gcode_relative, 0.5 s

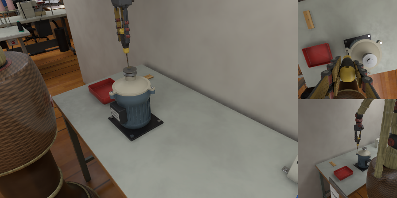R 541 5 371, 0 1 -100, 4 -100 -1, 31. Base. Camera 278 -806 623, 33 76 -55, 90 -43 -5

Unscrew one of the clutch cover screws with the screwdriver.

G91 G1 X4.9 Y-2.5 Z0.1 A0.1 B-0.1 C61.8 S0.0
